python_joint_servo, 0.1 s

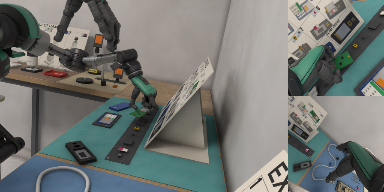R joints 117 55 -67 112 -98 100 -127, 480 -189 307, 0 0 -100, 100 0 0, 96, tips 15 -12 123, 21 106 124, 4 106 125, -13 107 122, -28 104 102. L joints 61 50 -46 102 57 -71 18, 583 195 36, 0 0 -100, -93 38 0, 24, tips 16 -20 107, 17 -73 107, 6 -45 65, -10 -41 58, -22 -41 52. Torso joints 208. Base. Camera 666 -714 359, -9 96 -27, 98 13 14
right.servo_j([2.035, 0.965, -1.162, 1.949, -1.712, 1.751, -2.211])
right.gripper.move(0.096)
right.move_thumb(0.015, -0.012, 0.123)
right.move_index(0.021, 0.106, 0.124)
right.move_middle(0.004, 0.106, 0.125)
right.move_ring(-0.013, 0.107, 0.122)
right.move_little(-0.028, 0.104, 0.102)
left.servo_j([1.061, 0.873, -0.802, 1.787, 1.001, -1.235, 0.313])
left.gripper.move(0.024)
left.move_thumb(0.016, -0.020, 0.107)
left.move_index(0.017, -0.073, 0.107)
left.move_middle(0.006, -0.045, 0.065)
left.move_ring(-0.010, -0.041, 0.058)
left.move_little(-0.022, -0.041, 0.052)
torso.move(0.208)
base.move(0.000, 0.000, 0.000)

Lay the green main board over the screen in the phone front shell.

right.servo_j([2.035, 0.965, -1.162, 1.947, -1.713, 1.750, -2.212])
left.servo_j([1.079, 0.878, -0.773, 1.711, 1.322, -1.235, -0.201])
left.gripper.move(0.009)
left.move_thumb(0.016, -0.023, 0.106)
left.move_index(0.017, -0.069, 0.106)
left.move_ring(-0.010, -0.042, 0.058)
left.move_little(-0.021, -0.041, 0.052)
